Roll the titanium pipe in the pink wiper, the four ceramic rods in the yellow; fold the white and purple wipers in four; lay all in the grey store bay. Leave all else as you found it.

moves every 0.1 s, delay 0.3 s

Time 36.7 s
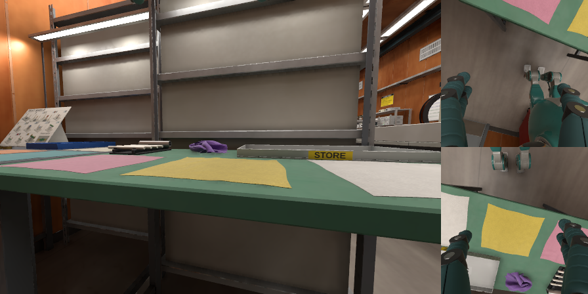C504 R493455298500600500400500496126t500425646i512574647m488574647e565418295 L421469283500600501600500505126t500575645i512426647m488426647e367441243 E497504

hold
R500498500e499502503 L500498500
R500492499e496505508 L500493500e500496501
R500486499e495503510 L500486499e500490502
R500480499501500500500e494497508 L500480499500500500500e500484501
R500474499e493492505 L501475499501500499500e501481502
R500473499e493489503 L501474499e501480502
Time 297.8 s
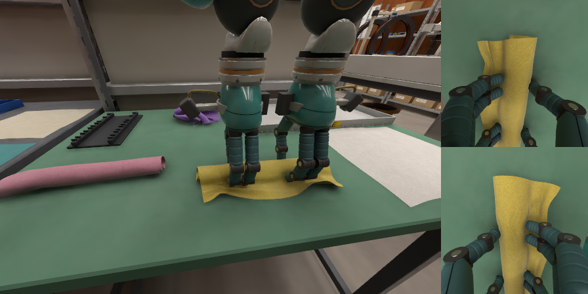C531 R533546308500600500515500401037t500470646i512524647m488524648e587442288 L506547306500600500485500599037t500530646i512476647m488476647e444459279 E491531

Rt500502499i500493499 Lm500503499
Rt500502499i500498499m500497499
Rt500506499i500495498m500494498 Li500506499
Rt500510498i500493497m500492497
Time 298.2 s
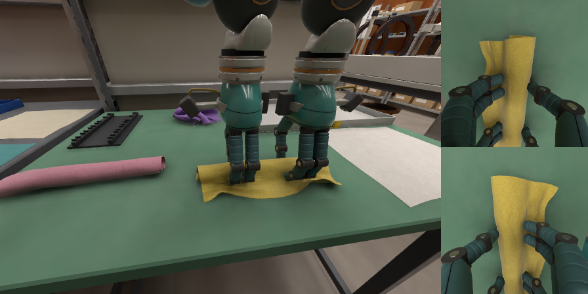C531 R533546308500600500515500401037t500467646i512521647m488521648e588442288 L506546306500600500485500599033t500528646i512477647m488478646e444459279 E491531

Rt500513497i500491497m500490497
Rt500509498i500493498m500493498
Rt500506499i500496499m500495499
Rt500503500i500497500m500497500 L500502500m500503500
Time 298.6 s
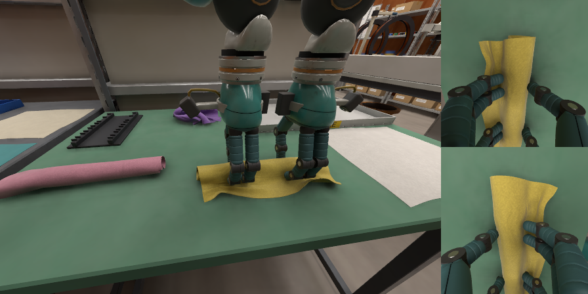C531 R533546308500600500515500401036t500467646i512520647m488520647e588442288 L506546306500600500485500599034t500528645i512476647m488478646e444459279 E491531

Rt500503500i500497500m500497500 Lt500496500i500504499m500503500
Rt500504499m500496499 Lt500495500i500504499m500504500
Rt500506499i500495499m500494499 Lt500495499i500505499m500505499
Rt500506499i500495499m500494499 Lt500494499i500506499m500506499
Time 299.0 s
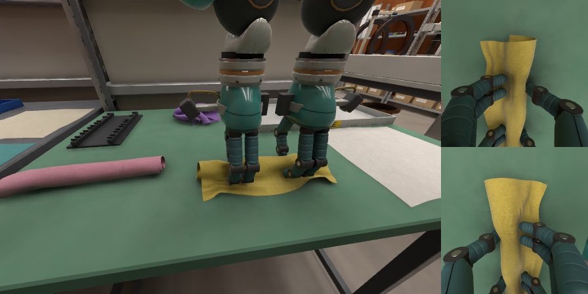C532 R533547309500600500515500401024t500474644i512515645m488515645e587442288 L506547306500600500485500599025t500522644i512481646m488481645e444459279 E491531

Rt500506499 Lt500494498i500506499m500506499
Rt500507498i500494498m500494498 Li500506499
Rm500493498 Lt500493498i500506498
Lm500506498
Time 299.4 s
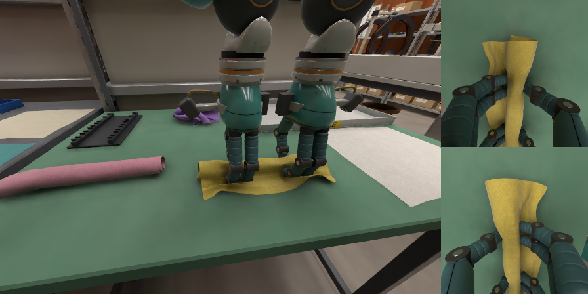C532 R533547309500600500515500401019t500477644i512513646m488513646e587442288 L506547306500600500485500599019t500519644i512484646m488483645e444459279 E491531

Li500507498
R500500500 L500500500
R500498500 L500498500
R500495500 L500495500
R500492500i500494498 L500492500
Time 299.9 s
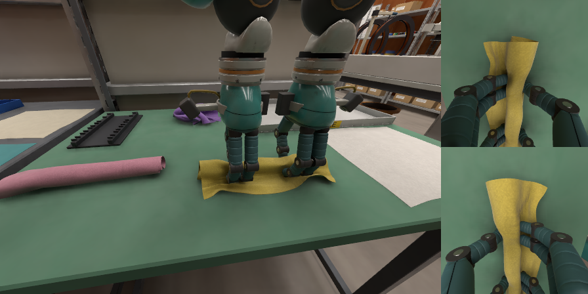C532 R533547309500600500515500401019t500477644i512513646m488512646e587442288 L506547306500600500485500599018t500519644i512484646m488484646e444459279 E491531

R499491500t500504499i500496499m500496498 L499491500t500495499i500504499m500504499
R499491500t500504500i500497500m500496499 L499491499t500496499i500504499m500503500
R498491500i500497500 L498491499m500503500
R497491500i500497500 L497491500t500496499i500504499m500504500
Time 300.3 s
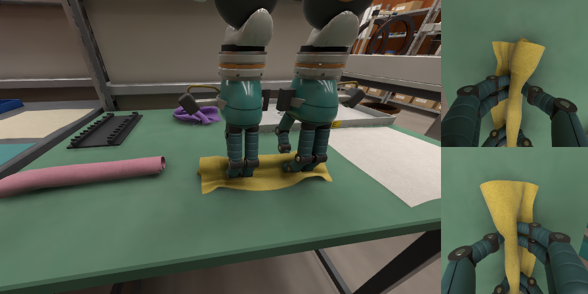C532 R533544308500600500515500401009t500482643i512508644m488508645e588440287 L505544306500600500485500599008t500514643i512489645m488489644e443457279 E491531

R495492499t500504499i500496499m500495499 L496492500
R494492499 L495492499t500495499i500504499
R494492499t500505499i500496499 L494493499i500505499m500504499
R494493499m500496499 L493493499
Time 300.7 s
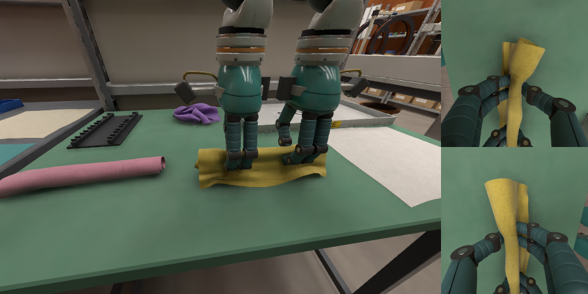C532 R532541308500600500515500401006t500484643i512507645m488507645e589439287 L505541306500600500485500599006t500513643i512490645m488490645e442456279 E491531

R494495499i500496499m500495499 L493494499t500495498i500506498m500505498
R495496500t500505499 L495496499t500494498
R497498500i500495498 L497498500
R499499500t500506498m500494498
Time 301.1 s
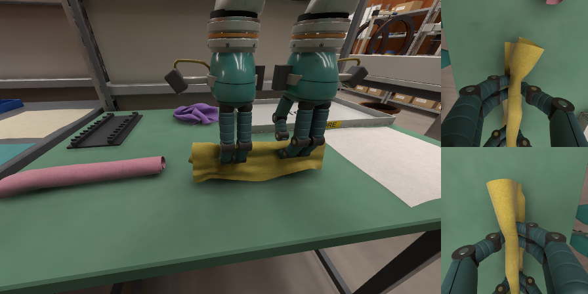C532 R529537308500600500515500401003t500485644i512505645m488505645e587437287 L502537305500600500485500599005t500513644i512490646m488490646e438453278 E491531

hold
Ri500495499 Li500506498
hold
hold
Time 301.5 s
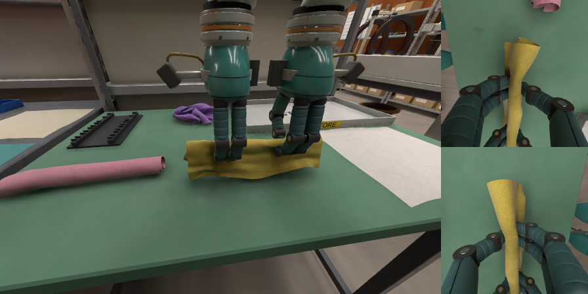C532 R528536308500600500515500401003t500485644i512505645m488505646e587437287 L501536305500600500485500599005t500513644i512490646m488491645e438452278 E491531

Rt500507498i500495498
Rm500493498
Ri500494498
Rm500493497
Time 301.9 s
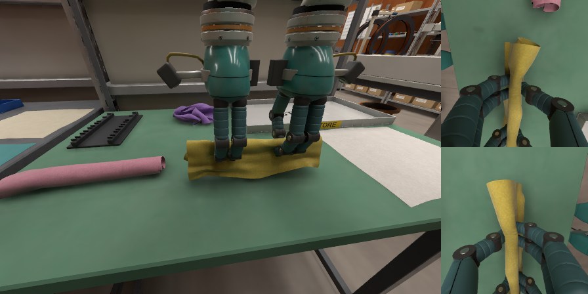C532 R528536308500600500515500401003t500485644i512504646m488504646e587437287 L501536305500600500485500599005t500513644i512490646m488491645e438452278 E491531

R498499502501501501500t500508497m500493497e497497500 L498499502
R495497506502501501500i500494497 L494496506502500500500
R490494511504500500500 L490493511504500501500
R486490516505500500500t500507498i500495498m500494498 L486491515505500501500
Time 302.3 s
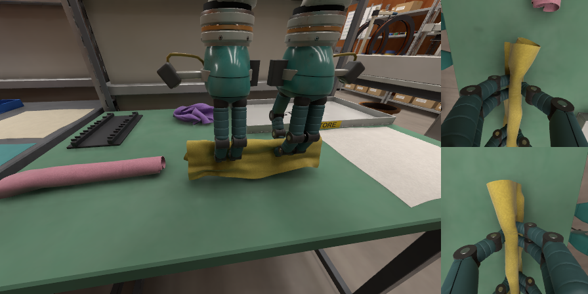C532 R528536308500600500515500401002t500485645i512504646m488504646e587437287 L501536305500600500485500599005t500513644i512490646m488491645e438452278 E491531

R484491518506500501500t500504499i500497499m500496499 L483491518506500501500
R482493519507500501500 L482492520507500501500
R482495520507500501500t500506498i500496498m500495498 L482495520507500501500
R481497520507500501500t500507498i500495498m500494498e482499503 L481497519506500501500
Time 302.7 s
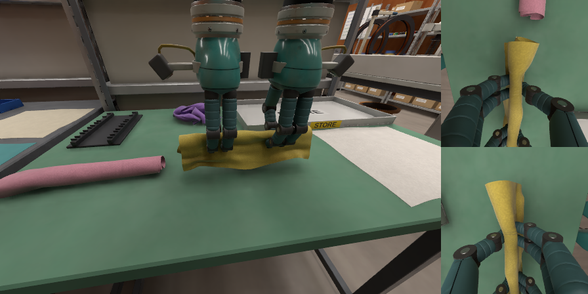C532 R523533313499600506514506401002t500484645i512504646m488504647e582435288 L496533311499600506485494599005t500513644i512491646m488491645e434449277 E491531

R481499519506500501500t500508497i500494497m500493497e481500504 L481499519506500501500
R480499518506500501500t500508497i500493497e481501504 L480500519507500501500
R480502518506500501500t500509496m500492496e481504505 L480502518506500501500
R480499519507500501500 L480498518507500501500
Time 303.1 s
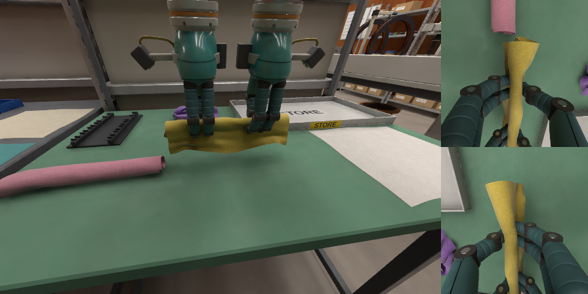C532 R516531321498599515514515402003t500484645i512504646m488504647e577435289 L489531318498599514485485598005t500513644i512491646m488491645e430448276 E491531

R480500518507500501500t500508497 L480499518507500501500
R480500518507500501500t500505498i500496498m500495498 L480500518506500501500
R481500519507500501500 L480500520506500501500
R482500520507500501500 L482500521507500501500
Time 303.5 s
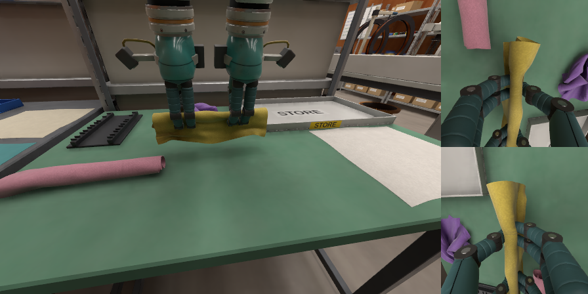C532 R507531330497597524514524404002t500485645i512504646m488504647e568436291 L480531327496597524486476596005t500512644i512491646m488491645e425448275 E491531

R484500521507500501500t500506498i500495498m500494498 L484501522507500501500
R486502522508500502500t500507498e484506501 L486502523508500501500
R488504523508500502500t500508497i500494497m500493497e484507501 L487504523508500502500
R489507524508500501500t500509497i500493497e485510502 L489507523509500502500
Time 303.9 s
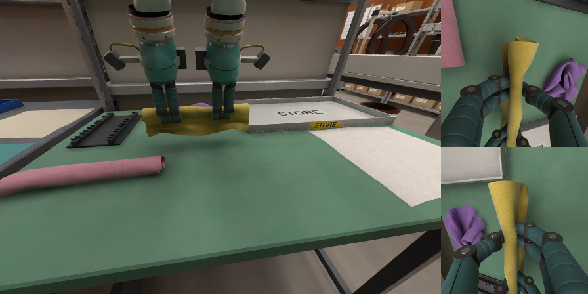C532 R499531338495594534514534407002t500484645i512504646m488504647e561439292 L471531336495594533486466593005t500512644i512491646m488491645e421448274 E491531

R492510521508500501500m500492496e487512503 L492509520508500501500t500494498m500505499
R495508515506500501500e491509502 L495508515506500501500
R497502510504500501500 L497503510
L499502504502500500500i500506498
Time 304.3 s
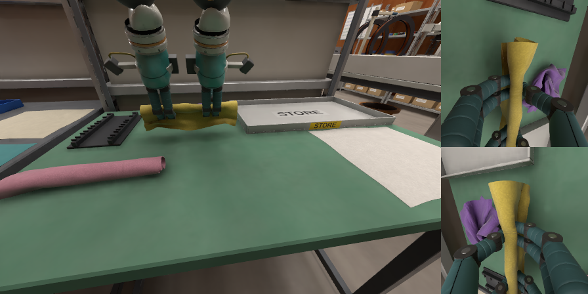C532 R493533349494589544513545411002t500485645i512504646m488504647e554443293 L466533346493589544487455589005t500512644i512491646m488491645e421451274 E491531

Rt500505498i500496498m500495498 Lt500493498m500505498
R500500500 L500499500500500500500
Li500507498m500506498
Rt500507498i500495498 Lt500493497
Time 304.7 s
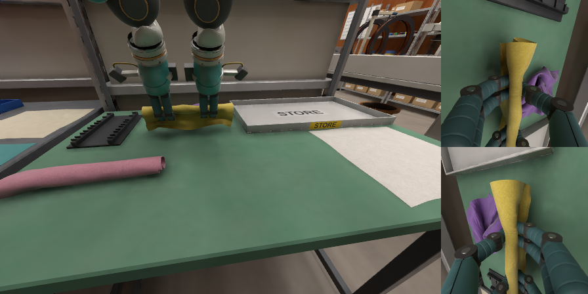C532 R491535353492587549513550414002t500485645i512503646m488504647e551446293 L464536351492587549488450586004t500512644i512491646m488491646e421454275 E491531

Rt500507497m500493497
Rt500508497i500494497 Lt500492497m500507498
Rt500509497i500493497m500492497 Li500508497
Rm500492496
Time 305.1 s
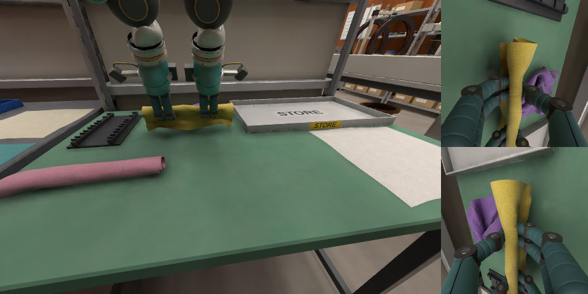C532 R491535354492587550513550414002t500485645i512504646m488504647e551446293 L464536351492587549488450586004t500512645i512491647m488491646e421454275 E491531

L500500500m500507497
R500502500t500509496 L500502500
R500504500t500505498i500496498m500495498 L500504499
R500506499 L500506499
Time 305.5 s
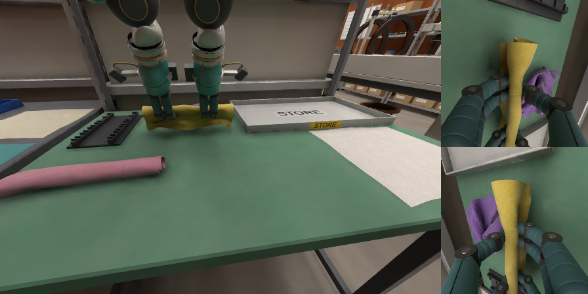C532 R491535353492587549513550414002t500485645i512504646m488504647e551446293 L464535351492587549488450586004t500512645i512491647m488491646e421454275 E491531

R500507498 L500507498
R501507495t500506498i500495498m500494498 L500507496
R501505494t500507497i500494497m500493497 L501506494
R501503493t500508497i500493497 L501504493
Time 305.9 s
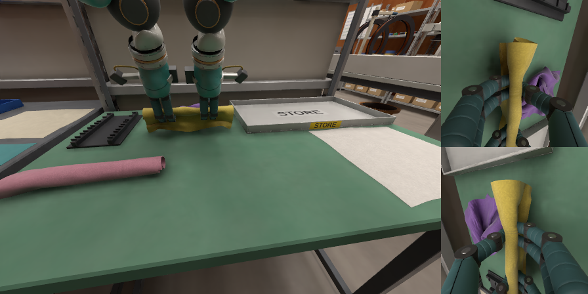C532 R491537353492587550513550414002t500485645i512504647m488504647e551447294 L464537351492587549488450586004t500512645i512491647m488491646e421455275 E491531

R501504493t500509497m500492497 L500504493
R501504493499500500500t500510496i500492497m500492496 L500504493499500500500
R501503492 L501503492
R501503492498501499500 L501502492498500500500
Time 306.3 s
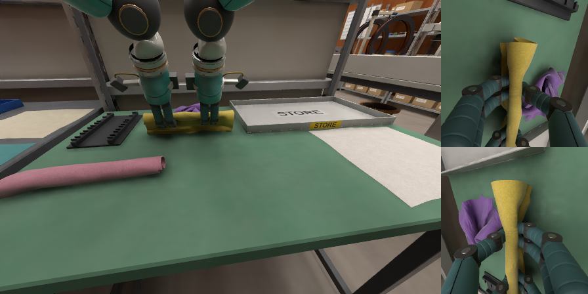C532 R492540351492587549513550414002t500485645i512504646m488504647e551447294 L464540348492587549488450586004t500512645i512491647m488491646e421455275 E491531

R501502492t500506498i500496498m500495498 L501502492
R502502492498500500500t500505498 L501503492498500500500
R502502492497500500500 L501503492497500499500
R502503493496500499500t500506498i500495498m500494498 L501502492496500499500e501497500
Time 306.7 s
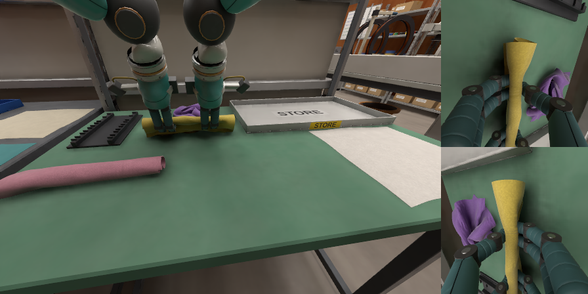C532 R492541348493587548513549413001t500485645i512503647m488503647e551447294 L465541345493588548488452587004t500512645i512491647m488491646e420455275 E491531

R501503493496500499500t500507497i500494497m500493497 L501502492496500499500
R501502493496500500500t500508497 L502502493496500500500
R501502492495500499500t500509496i500493496m500492496 L501503492495499500500
R502502493494500499500t500510496i500492496 L501502492494500499500
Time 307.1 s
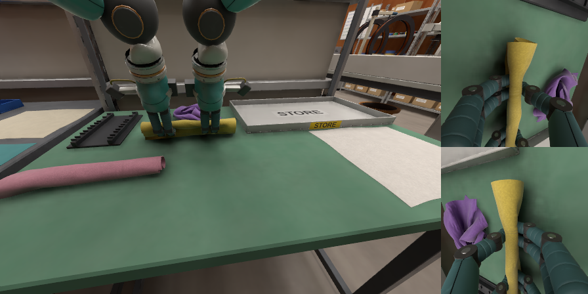C532 R493543344494589544513545412002t500485645i512503647m488504647e552447294 L465543341493590544487456589004t500512645i512491647m488491646e420455274 E491531

R501503493493500499500t500508497i500494497m500493497e500501500 L501502493493500499500
R501503493492500499500t500505498i500496498m500495498 L501503493492500499500t500494498i500506498m500505498
R501503493491500498500 L502503493491500498500t500496499i500504498m500503499
R501504494492500499500 L502503494492500498500
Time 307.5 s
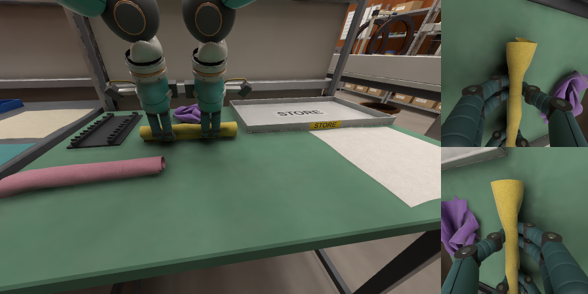C532 R493544341494593536513537408001t500485645i512503646m488503647e553448294 L466544338494593536487463592004t500512645i512491647m488491646e420455274 E491531

R501504495494500499500 L501504495494500499500i500505498m500504499
hold
R500504498
L500503499499500500500
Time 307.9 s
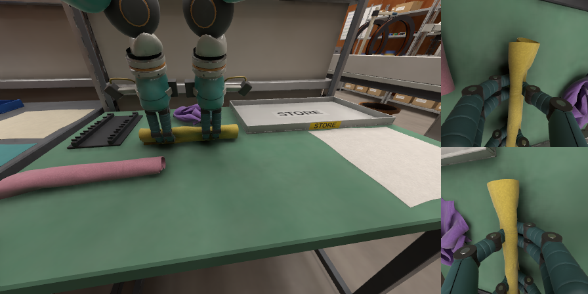C531 R494544338496596527514527405003t500484645i512503646m488504647e553449295 L466544336496596527486473595005t500513645i512491647m488491646e420457275 E491531

Lt500494498
hold
hold
hold
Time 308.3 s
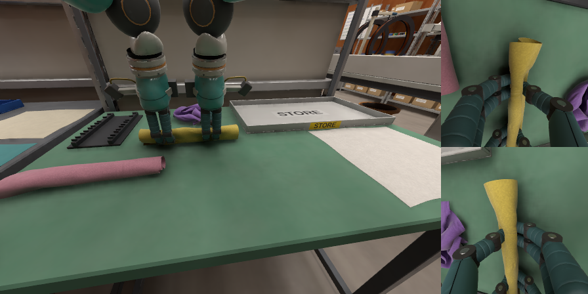C531 R494544337496597524514525404004t500483645i512504646m488504647e554450295 L466545335496597524486476596006t500514646i512490647m488491647e420457275 E491531

hold
R500502501t500505498i500498499m500498498 L500502501t500496498i500503498m500502498
R500502502t500497500i500511501m500510500 L499501503t500506500i500492500m500492500
R500502503t500487500i500523500m500523500 L499501503t500516500i500481500m500480500
R500501503t500483501i500527500m500527500 L499500503t500519500i500478499m500478500
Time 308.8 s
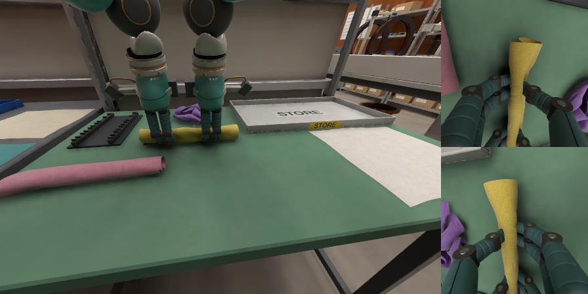C531 R494544337496597524514525404004t500483645i512504646m488504647e553450295 L466545335496597524486476596006t500514645i512490647m488491647e420457275 E491531

R499498503t500486500 L500499503t500515500i500483500m500483500
R499499503t500493500 L500499503
R499501502 L500501503
R500501503 L500501503
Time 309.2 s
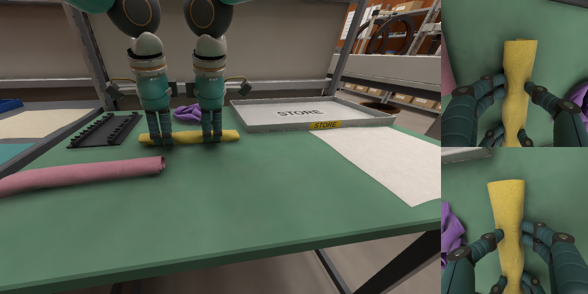C532 R494545338497597524514524404032t500473646i512522647m488522647e553451295 L466545335496597523486476596034t500527646i512476647m488476647e420457275 E491531

R500500503 L499500503
R500500503 L499500502
R499501502 L500501502
R499501502 L500501502
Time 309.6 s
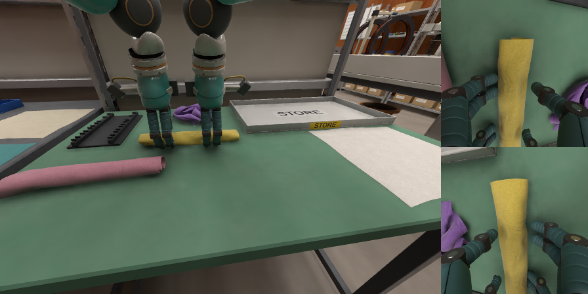C532 R493545340497597524514524404050t500466646i512533647m488533647e553451295 L466545337496597524486476596050t500534645i512467647m488467647e421458275 E491531

R500501503 L500501503
R500500503
R500501502 L500501502
R499500502 L499500502
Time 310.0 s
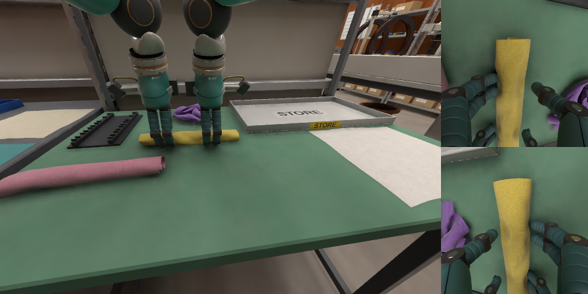C532 R493545341497597524514524404050t500466646i512533647m488533647e553452295 L466545338496597524486476596050t500534645i512467647m488467647e421458275 E491531

R500498501499500500500 L500497501499500500500
R500494499498500500500 L500494499498500500500
R501490498498500500500 L501490498498500500500
R501487497498500499500 L501487498498500499500
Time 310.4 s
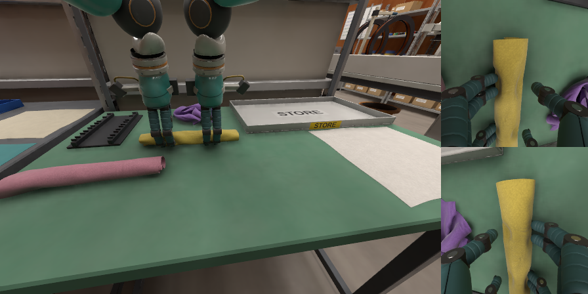C532 R493544342497597524514524404050t500466646i512533647m488533647e552453295 L466545339496597524486476596050t500534645i512467647m488467647e422459276 E491531

R500485497498500499500 L501485497497500499500
R500484497497500500500 L500485496
R500485497497500500500e501490498 L500485497498500500500
R501486497 L500486497498500500500
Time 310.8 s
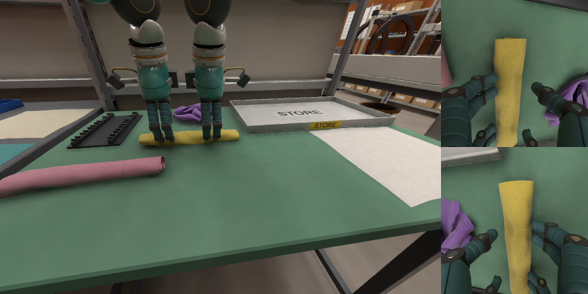C532 R493540341497598521514522403050t500466646i512533647m488533647e554451295 L466541338497598521486479597050t500534645i512467647m488467647e422457275 E491531

R500492498499500500500 L500491498498500500500
R500497500
hold
hold
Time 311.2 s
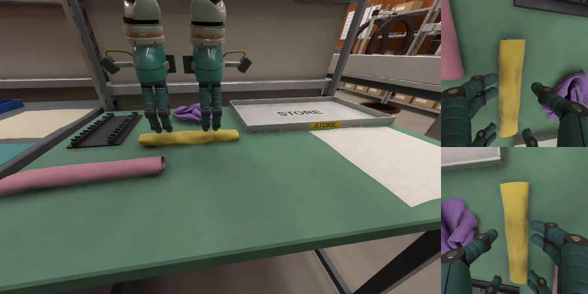C532 R493534339497598518514518403050t500466646i512533647m488533647e554447294 L466534337497598518485482597050t500534645i512467647m488467647e421454275 E491531

E498500
E481500
E451500
E418500
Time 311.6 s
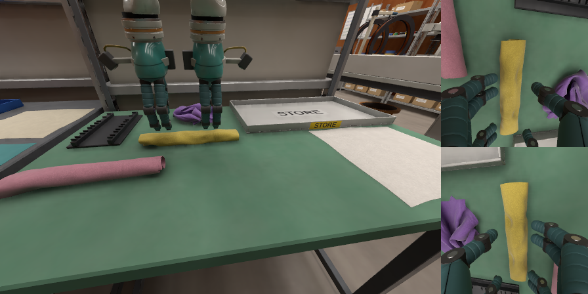C532 R493533339497598517514518403050t500466646i512533647m488533647e555447294 L466533337497599517486483597050t500534645i512467647m488467647e421453275 E491531

E394500
E388500
E401500
E433500
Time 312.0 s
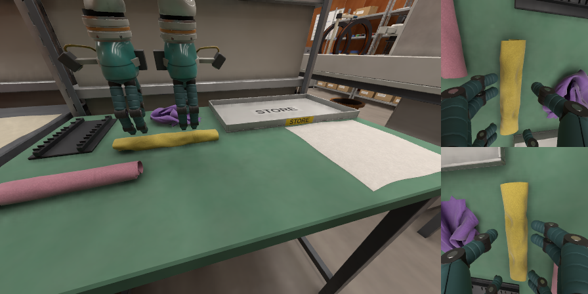C532 R481532337495598517525518405050t500466646i512533647m488533647e546446299 L454533331495599516474483595050t500534645i512467647m488467647e416453264 E482531

hold
hold
hold
hold
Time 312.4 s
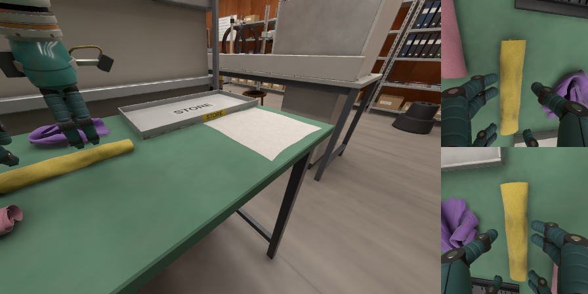C531 R432535318488598513564518426050t500466646i512533647m488533647e508449313 L411536301488599512435483574050t500534645i512467647m488467647e406456225 E457531

hold
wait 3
B500497500
B500494500
B500491500
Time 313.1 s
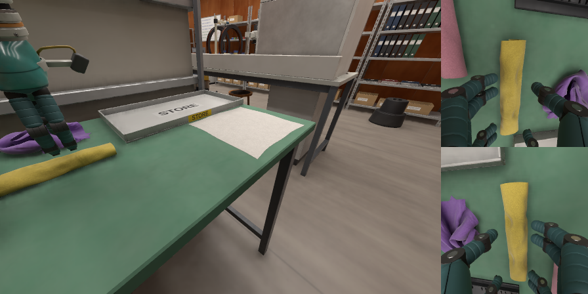C531 R427531315487598512571518432050t500466646i512533647m488533647e503445317 L407531296487599511429483568050t500534645i512467647m488467647e410451220 E454531

B500488500
B499484500
B499482500
B500480500
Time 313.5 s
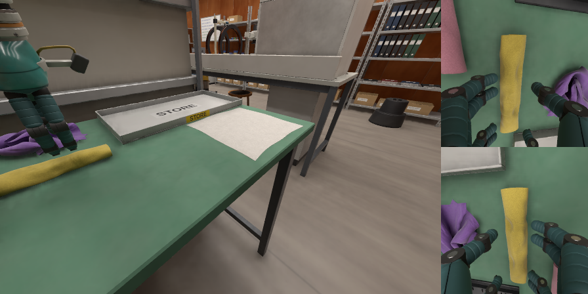C531 R428536316487598512571518432050t500466646i512533647m488533647e504450316 L408536297487599511429483568050t500534645i512467647m488467647e410456220 E454531

B500477500
B499474500
B499473500
B499471500
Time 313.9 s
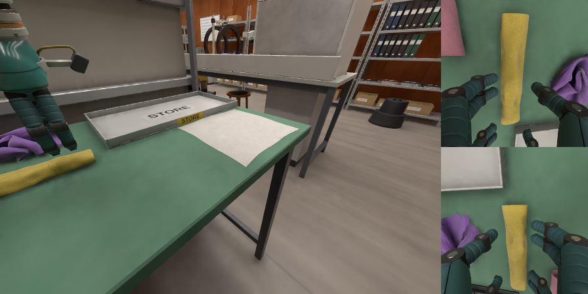C532 R430534313487598512571518432050t500466646i512533647m488533647e505448314 L410534294487599511429483568050t500534645i512467647m488467647e412454217 E454531

B500468500
B500467500
B499465500
B499464500
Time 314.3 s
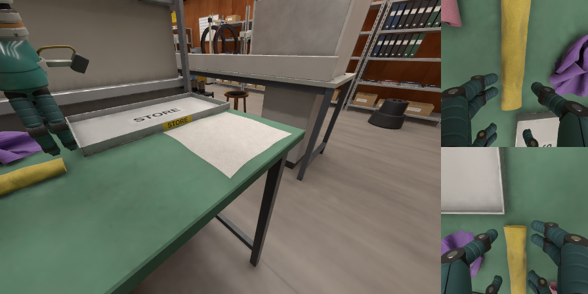C531 R429531309487598512570518431050t500466646i512533647m488533647e504445309 L409531290487599512430483569050t500534645i512467647m488467647e409452213 E454531

B499463500
B499462500
B499461500
B499461500
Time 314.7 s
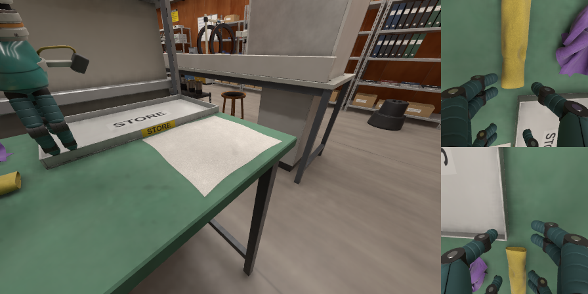C532 R428529311487598512570518431050t500466646i512533647m488533647e503443311 L408529292487599512430483569050t500534645i512467647m488467647e408450215 E454531

B499461500
B499461500
B499461500
B499461500
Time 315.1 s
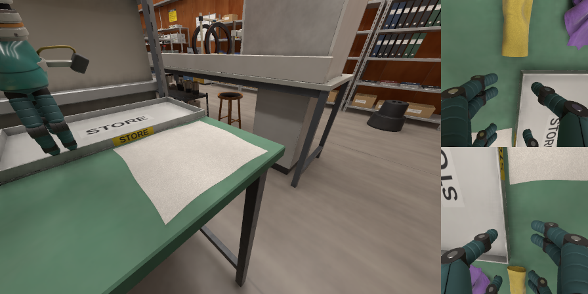C532 R428532313487598512570518431050t500466646i512533647m488533647e503446312 L408533295487599512430483569050t500534645i512467647m488467647e408453216 E454531

B500462500
B500463500
B499464500
L500500500 B499465500
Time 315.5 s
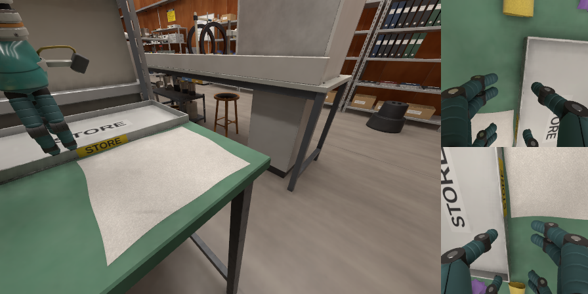C531 R427533317487598512570518431050t500466646i512533647m488533647e501447316 L407534299487599512430483569050t500534645i512467647m488467647e406454221 E454531

B499467500
B499469500
B499471500
B500473500
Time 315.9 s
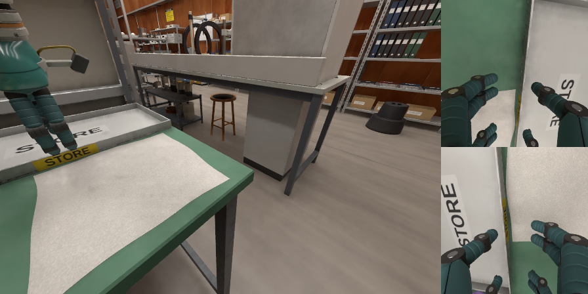C531 R429532315487598512570518431050t500466646i512533647m488533647e503445315 L409532297487599512430483569050t500534645i512467647m488467647e408452219 E454531

B500475500
B500477500
B499479500
B499482500
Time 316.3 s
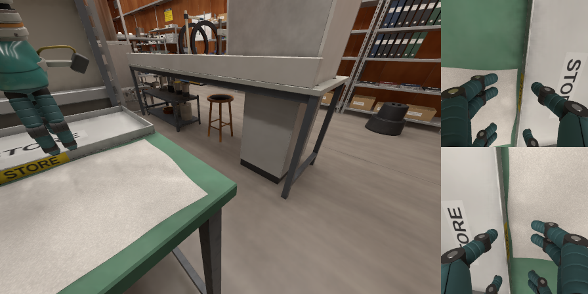C531 R426533314487598512570518431050t500466646i512533647m488533647e501447313 L406533295487599512430483569050t500534645i512467647m488467647e406453218 E454531

B500485500
B500488500
B500491500
B500494500
